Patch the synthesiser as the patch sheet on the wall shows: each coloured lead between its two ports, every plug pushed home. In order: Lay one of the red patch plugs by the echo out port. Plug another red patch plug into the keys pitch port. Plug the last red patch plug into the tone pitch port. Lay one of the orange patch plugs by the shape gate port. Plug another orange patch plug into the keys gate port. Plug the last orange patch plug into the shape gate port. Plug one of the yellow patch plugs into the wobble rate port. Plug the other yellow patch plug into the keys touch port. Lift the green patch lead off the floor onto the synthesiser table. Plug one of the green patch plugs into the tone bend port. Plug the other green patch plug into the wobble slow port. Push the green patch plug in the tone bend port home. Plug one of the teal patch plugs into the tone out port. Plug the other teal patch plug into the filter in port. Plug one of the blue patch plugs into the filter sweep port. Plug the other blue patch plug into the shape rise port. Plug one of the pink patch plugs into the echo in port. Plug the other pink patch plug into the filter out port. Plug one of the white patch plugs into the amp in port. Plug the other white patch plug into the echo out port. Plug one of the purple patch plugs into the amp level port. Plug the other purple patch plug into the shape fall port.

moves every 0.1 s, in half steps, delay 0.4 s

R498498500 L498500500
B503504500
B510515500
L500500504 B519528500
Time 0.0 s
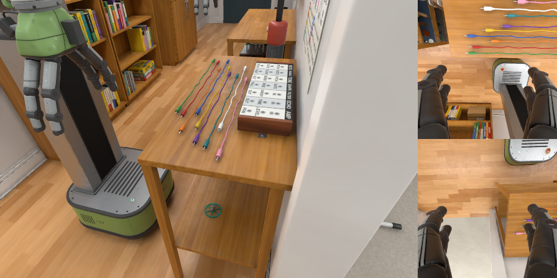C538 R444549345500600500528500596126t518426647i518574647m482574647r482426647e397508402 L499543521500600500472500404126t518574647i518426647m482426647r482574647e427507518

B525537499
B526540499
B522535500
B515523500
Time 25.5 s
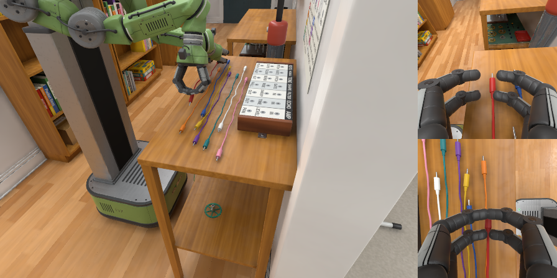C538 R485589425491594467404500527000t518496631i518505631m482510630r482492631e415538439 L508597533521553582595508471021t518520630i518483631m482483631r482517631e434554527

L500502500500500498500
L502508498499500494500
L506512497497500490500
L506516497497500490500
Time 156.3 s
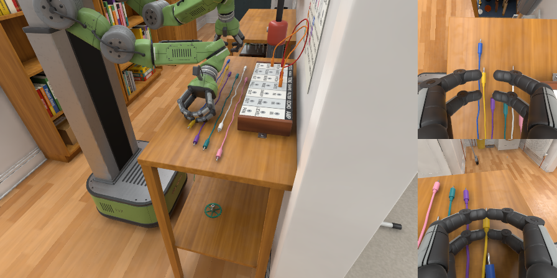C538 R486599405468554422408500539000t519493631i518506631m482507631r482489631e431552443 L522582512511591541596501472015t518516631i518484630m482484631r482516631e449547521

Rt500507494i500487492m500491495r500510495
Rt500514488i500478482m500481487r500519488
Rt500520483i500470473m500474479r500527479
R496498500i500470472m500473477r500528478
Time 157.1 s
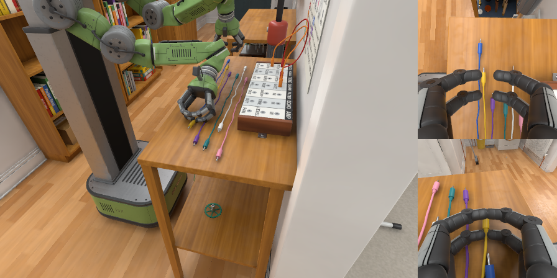C538 R486599405468554422408500539000t519495631i518504631m482506630r482488630e431552443 L522582512511591541596501472015t518516631i518484630m482484631r482516631e449547521

R499480506521500492500i500471474m500473477
R500484504525500489500r500529478
R500486504527500489500
R501484506525500489500
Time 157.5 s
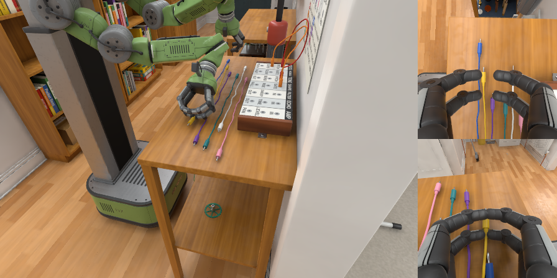C538 R486596406469558425407500538000t518495631i518504631m482506630r482488631e429551442 L522582512511591541596501472015t518516631i518484630m482484631r482516631e449547521

R501484508525498489500
R499486506527498489500 L498500498508500497500
R499486506527500489500 L498500498517500494500e499498490
R501486506527500491500e491486491 L498502496529500491500e498494484
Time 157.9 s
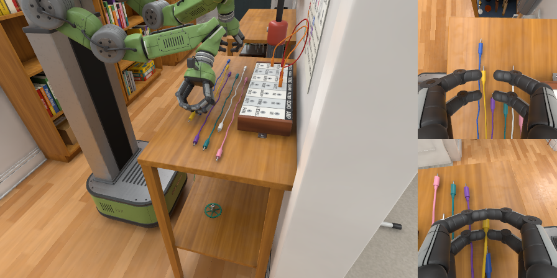C538 R486593407475574437407500537000t518495631i518504631m482506631r482489631e426551440 L522582512511591541596501472015t518516631i518484630m482484631r482516631e449547521

R501488506525500491500 L498504496541500488500
R501490506523500491500 L497506494547500487500
R498492504519500492500 L497504494547500487500
R498492504511500495500r500528477 L497502494541500488500
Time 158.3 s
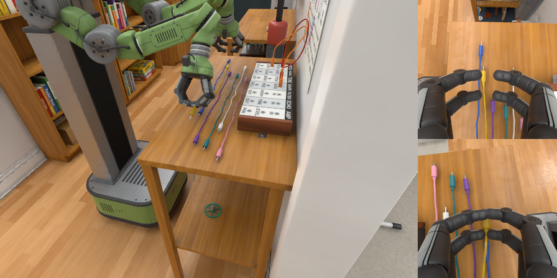C538 R487591409482586453407500536000t518495631i518504631m482507631r482489631e422550438 L522582512513586549596501472015t518516631i518484630m482484631r482516631e449547520

L496502496533502488500
L496502498521502494500
hold
hold
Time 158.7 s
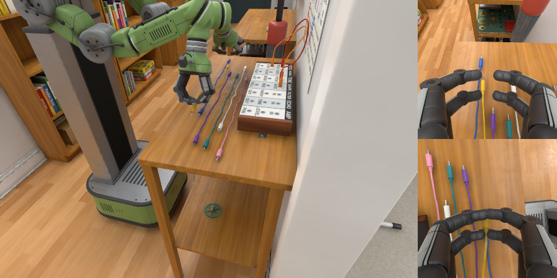C538 R487589411487594467407500536000t518495631i518504631m482507631r482489631e420549437 L522582512520564574596501473015t518516631i518484630m482484631r482516631e449548515

L498502502
L497516508500498498500
L493534513500496498500
L494544515498494498500
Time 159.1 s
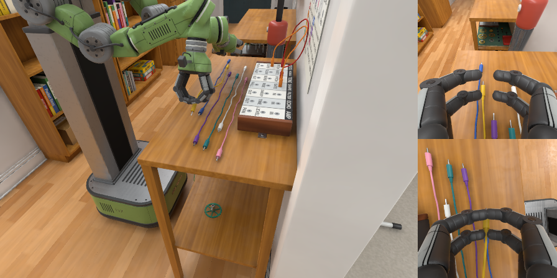C538 R487589411488594468407500536000t518495631i518504631m482507631r482489631e420549436 L521583512523553582596501472015t518516631i518484630m482484631r482516631e450549512

L493548513
L495544509500498500500
L496534504
L498522500
